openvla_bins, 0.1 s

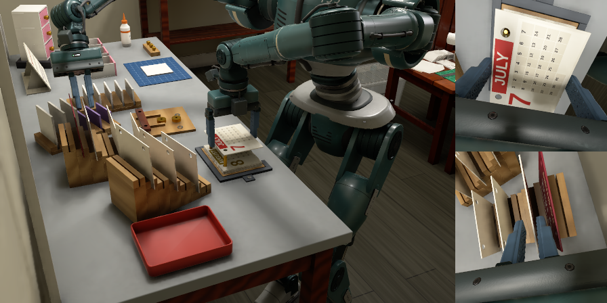R -325 -110 1181, 20 98 -5, -94 17 -30, 16. L 12 -35 1247, 0 86 50, 92 -19 34, 99. Base. Camera 1464, 0 -86 -51

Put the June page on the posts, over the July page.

128 129 128 128 128 128 1 128 131 130 128 128 128 217 128 128 128
